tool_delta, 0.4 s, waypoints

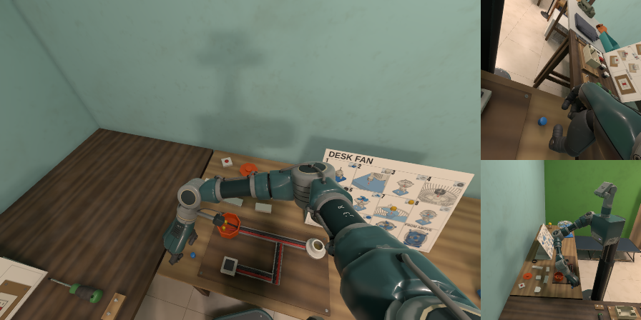R -177 670 194, 0 100 -1, -54 -1 -84, 17, tips 17 24 107, 17 69 108, 6 43 74, -10 40 66, -21 39 60. Base. Camera 723, 0 75 66, 100 0 0

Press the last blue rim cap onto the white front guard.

R498501507501500481500t500500500i500500500m500500500r500500500l500500499
